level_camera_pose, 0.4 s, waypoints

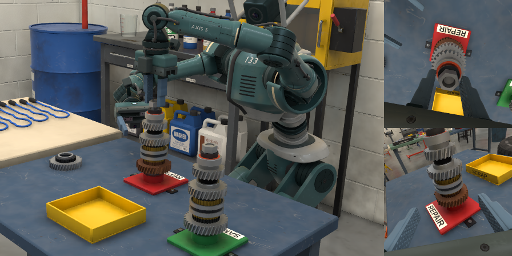R -120 447 1444, 34 26 -90, -94 0 -35, 90. L -80 332 1332, 0 100 1, 71 1 -70, 37. Base. Camera 1362, 1 29 96, 100 -4 0
R470612611534526410406500465090 L480583583500600501571501430037 B500500500

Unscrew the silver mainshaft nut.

L480583583500600500487500401037
